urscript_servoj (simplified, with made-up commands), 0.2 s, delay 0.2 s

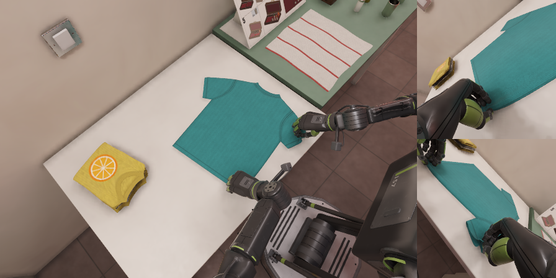R joints -6 52 -30 137 12 -70 47, 332 -210 15, 2 0 -100, 99 14 2, 0, tips 16 49 117, 21 60 123, 4 61 122, -12 64 122, -28 66 109. L joints 69 36 -105 119 -159 77 -83, 420 90 15, 3 -1 -100, -100 3 -3, 11, tips 16 -36 122, 21 -61 124, 4 -63 124, -12 -61 122, -27 -63 109. Torso joints 434. Base. Camera 349 332 942, 27 -32 -91, -82 -57 -4
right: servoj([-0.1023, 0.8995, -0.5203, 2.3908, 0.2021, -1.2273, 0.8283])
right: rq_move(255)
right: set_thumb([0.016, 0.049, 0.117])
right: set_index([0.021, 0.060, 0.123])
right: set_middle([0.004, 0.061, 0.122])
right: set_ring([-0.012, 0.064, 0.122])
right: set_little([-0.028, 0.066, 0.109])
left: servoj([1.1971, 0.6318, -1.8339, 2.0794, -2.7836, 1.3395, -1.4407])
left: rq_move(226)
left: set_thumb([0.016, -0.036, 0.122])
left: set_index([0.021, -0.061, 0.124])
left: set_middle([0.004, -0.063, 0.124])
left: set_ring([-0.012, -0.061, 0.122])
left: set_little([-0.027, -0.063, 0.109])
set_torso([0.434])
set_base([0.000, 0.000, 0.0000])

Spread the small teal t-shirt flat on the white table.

right: servoj([-0.0877, 0.8915, -0.5234, 2.3805, 0.2079, -1.2297, 0.8209])
right: set_thumb([0.019, 0.067, 0.109])
right: set_index([0.020, 0.043, 0.117])
right: set_middle([0.004, 0.052, 0.121])
right: set_ring([-0.012, 0.058, 0.122])
right: set_little([-0.028, 0.060, 0.109])
left: servoj([1.1984, 0.6293, -1.8326, 2.0660, -2.7794, 1.3293, -1.4463])
left: rq_move(255)
left: set_thumb([0.019, -0.066, 0.107])
left: set_index([0.020, -0.043, 0.118])
left: set_middle([0.004, -0.053, 0.121])
left: set_ring([-0.012, -0.058, 0.122])
left: set_little([-0.027, -0.060, 0.109])
set_base([0.000, 0.000, -0.0006])
